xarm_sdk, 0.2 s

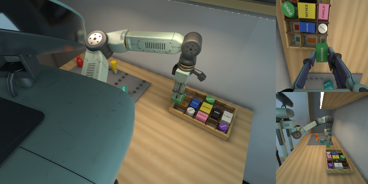R 587 -246 134, -1 1 -100, -98 18 1, 34. Base. Camera 27 -252 677, 66 24 -71, 35 -94 0
arm.set_servo_cartesian([587.0, -245.6, 134.3, 179.6, 0.4, -100.2])
arm.set_gripper_position(242)
base.move(0.0, 0.0, 0.0)

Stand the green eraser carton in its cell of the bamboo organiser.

arm.set_servo_cartesian([584.7, -263.3, 126.3, 179.8, 0.0, -103.2])
arm.set_gripper_position(175)
base.move(-0.1, 0.0, 0.0)
